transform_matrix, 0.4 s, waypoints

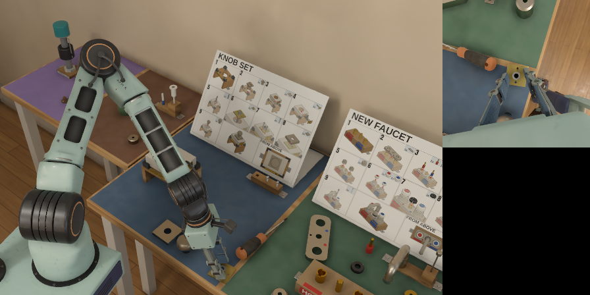R 268 -278 831, 8 -29 -95, -96 -28 1, 40. Base. Camera -475 -615 1963, 68 31 -66, 42 -91 1
matrix: 0.273 -0.959 0.077 0.268 -0.914 -0.284 -0.290 -0.278 0.300 0.009 -0.954 0.831; gripper: 0.040
base: 0.000 0.000 0.000

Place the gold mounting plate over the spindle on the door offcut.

matrix: 0.273 -0.959 0.078 0.269 -0.914 -0.283 -0.289 -0.279 0.300 0.008 -0.954 0.830; gripper: 0.000
